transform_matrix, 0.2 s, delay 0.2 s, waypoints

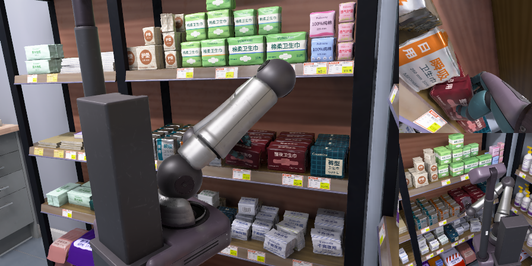R 476 152 959, 63 -33 -70, 77 35 53, 30, tips 16 20 125, 21 66 125, 4 65 126, -13 61 122, -27 61 109. Base. Camera -391 -607 1330, 64 73 -25, 74 -67 -7
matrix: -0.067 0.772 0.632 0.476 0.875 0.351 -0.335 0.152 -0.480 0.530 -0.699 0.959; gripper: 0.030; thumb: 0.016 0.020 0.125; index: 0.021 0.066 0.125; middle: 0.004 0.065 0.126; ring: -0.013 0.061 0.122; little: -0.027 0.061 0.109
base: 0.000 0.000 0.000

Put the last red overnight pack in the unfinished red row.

matrix: -0.068 0.772 0.632 0.480 0.875 0.350 -0.335 0.154 -0.480 0.530 -0.699 0.952; gripper: 0.053; thumb: 0.015 0.009 0.124; index: 0.021 0.084 0.126; middle: 0.004 0.084 0.126; ring: -0.012 0.078 0.122; little: -0.027 0.083 0.110
